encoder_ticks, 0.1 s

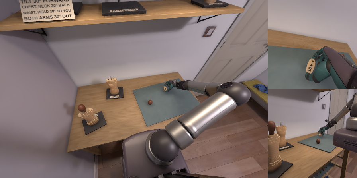R joints 72 68 38 84 21 25 -57, 539 -292 52, 8 45 -89, 98 -20 -1, 34, tips 15 14 124, 15 80 125, 6 45 63, -10 42 57, -22 41 51. Torso joints 686. Base. Camera 16 135 805, 61 -13 -79, -21 -98 0
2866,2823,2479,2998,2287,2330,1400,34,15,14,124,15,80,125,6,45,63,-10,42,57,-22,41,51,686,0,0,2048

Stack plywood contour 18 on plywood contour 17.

2867,2809,2481,3008,2290,2331,1405,18,16,31,121,16,62,122,6,45,63,-10,43,56,-22,42,50,686,0,0,2048
